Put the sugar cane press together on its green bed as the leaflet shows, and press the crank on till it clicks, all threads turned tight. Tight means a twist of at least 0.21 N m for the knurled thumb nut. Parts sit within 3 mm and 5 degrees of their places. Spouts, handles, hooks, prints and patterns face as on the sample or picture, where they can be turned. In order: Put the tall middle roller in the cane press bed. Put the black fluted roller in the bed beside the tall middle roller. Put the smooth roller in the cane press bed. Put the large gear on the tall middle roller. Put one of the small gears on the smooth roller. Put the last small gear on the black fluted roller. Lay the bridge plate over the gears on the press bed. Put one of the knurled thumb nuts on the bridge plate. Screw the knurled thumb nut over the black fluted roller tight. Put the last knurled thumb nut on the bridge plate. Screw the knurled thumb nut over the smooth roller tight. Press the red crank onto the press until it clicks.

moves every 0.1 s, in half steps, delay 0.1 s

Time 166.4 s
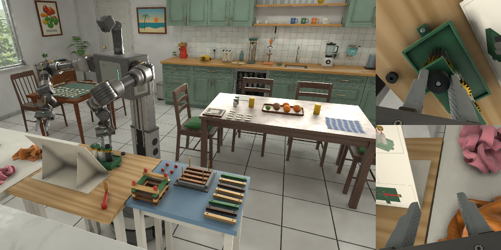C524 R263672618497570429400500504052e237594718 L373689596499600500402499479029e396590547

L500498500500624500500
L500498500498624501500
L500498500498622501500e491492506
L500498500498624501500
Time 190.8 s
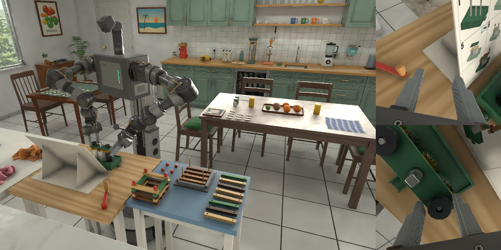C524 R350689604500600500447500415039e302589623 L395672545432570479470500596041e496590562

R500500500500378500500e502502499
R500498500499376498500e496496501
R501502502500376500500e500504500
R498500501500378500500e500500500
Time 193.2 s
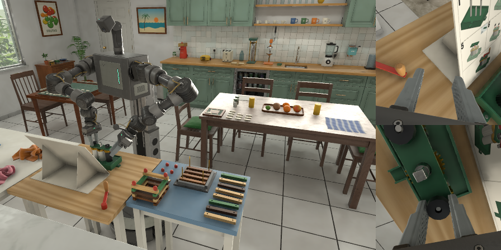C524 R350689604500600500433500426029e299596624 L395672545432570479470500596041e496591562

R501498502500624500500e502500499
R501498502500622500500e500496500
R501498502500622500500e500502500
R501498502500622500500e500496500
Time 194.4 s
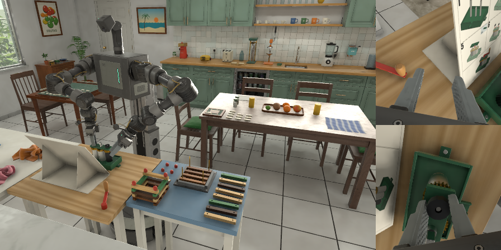C524 R350690604500600500510500599029e299596624 L395672545432570479470500596041e496590562

R503498501500622500500e502498499
R503498501500624500500e500498500
R503498501500624500500e500500500
R502498499500622500500e500500500
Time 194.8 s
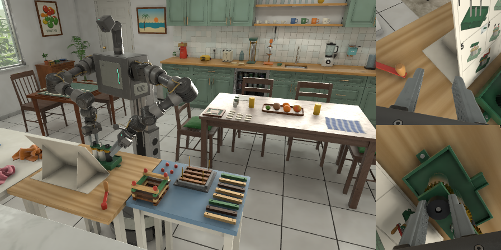C524 R350690604500600500581500559029e299596624 L395672545432570479470500596041e496590562

R502498499500616500500
R502498499500604500510e497510503
R502498499500568500500
R500498500500530500500
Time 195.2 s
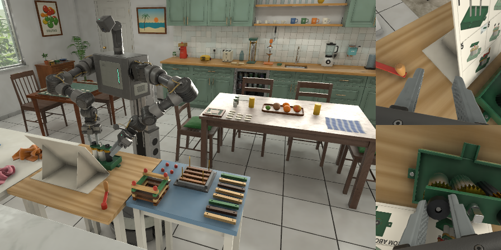C524 R350690604500600500600500496035e299598625 L395672545432570479470500596041e496590562

R500498500
hold
hold
hold
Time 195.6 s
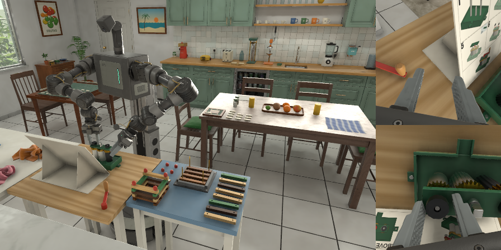C524 R350689604500600500600500493039e299598625 L395672545432570479470500596041e496590562

hold
R501500502500460500500
R501500502500418500500
R500498500500390500500
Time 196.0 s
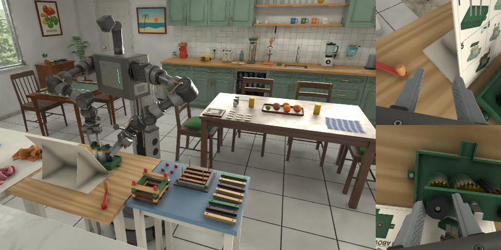C524 R351689604500600500598500518039e299597624 L395672545432570479470500596041e496590562

R498498501500382500500e508466493
R500500500500378500500
R498500501500378500500
R500500500500378500500
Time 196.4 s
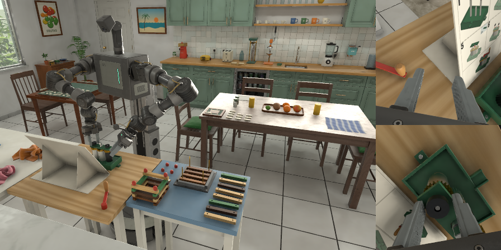C524 R350689604500600500555500584039e301591623 L395672545432570479470500596041e496590562

R500498500502378499500e502490499
R500500500500376500500e500502500
R498500501500378500500e498502501
R501500502500378500500
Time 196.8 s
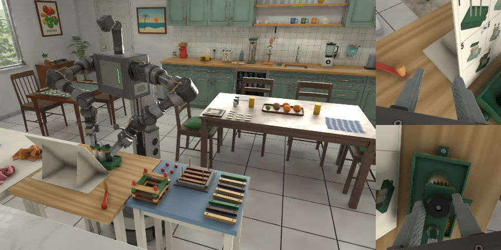C524 R350690604500600500474500597039e301590623 L395673545432570479470500596041e496590562

R500498500500378500500e500496500
R500500500500376500500
R498500501500376500500e496506501
R498500501500376500500e498502501
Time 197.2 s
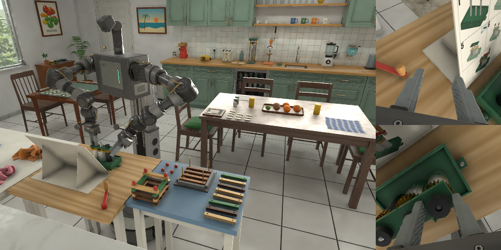C524 R350689604500600500411500546039e302588623 L395672545432570479470500596041e496590562

R501500502500378500500e496508501
R500500500500376500500
R500500500500378500500e500502500
R500498500500378500500e500500500
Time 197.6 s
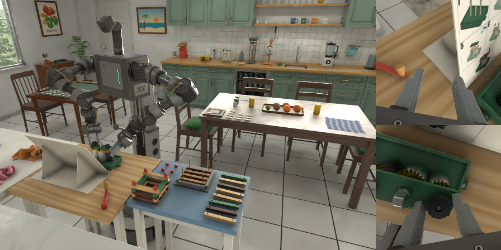C524 R350689604499600500406500465039e302588622 L395672545432570479470500596041e496590562

R500500500502378499500e496508501
R498500501500378500500 Le499496498
R498500501499378498500e496502501
R500498500499376498500
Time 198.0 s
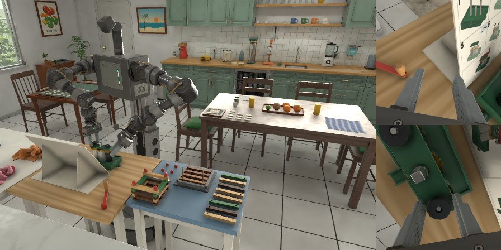C524 R350689604500600500463500407039e302588623 L395672545432570479470500596041e496590562

R501502502502376499500e498510501
R500500500500376500500
R500500500500378500500
R500498500500384500500
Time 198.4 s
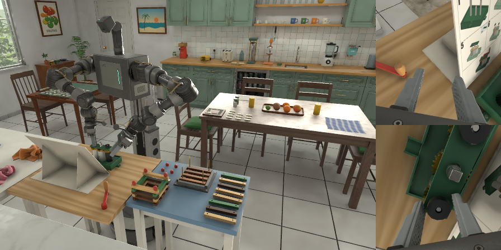C524 R350689604500600500544500410039e302587622 L395672545432570479470500596041e496590562

R501498502500396500500
R501500502500434500500
R498500501500472500500
hold
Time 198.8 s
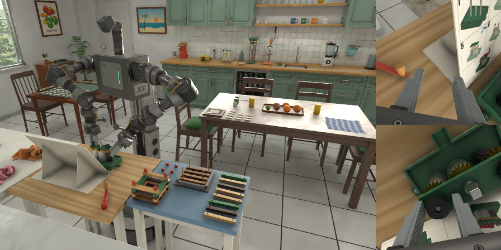C524 R351689604500600500581500441039e305583622 L395672545432570479470500596041e496590562

R498500501500500500461
R500500500
hold
hold
hold
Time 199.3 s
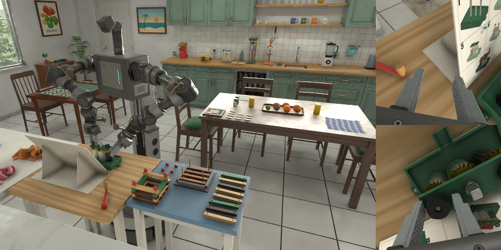C524 R350689604500600500581500442039e305583622 L395672545432570479470500596041e496590562

hold
hold
hold
R500500500500506500500
